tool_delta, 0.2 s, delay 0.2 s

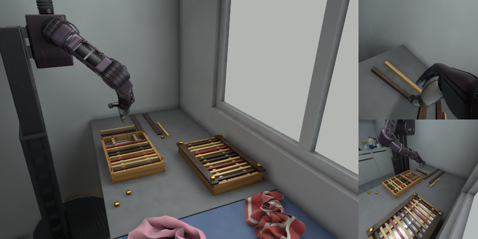R -318 516 1266, -4 99 11, -37 -12 92, 16, tips 12 19 104, 12 59 105, 5 36 62, -8 34 56, -18 33 50. Base. Camera 614, 0 38 92, 100 1 0

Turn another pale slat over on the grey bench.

R495565543494500499500t500500500i500500500m500500500l499500499 B500500500
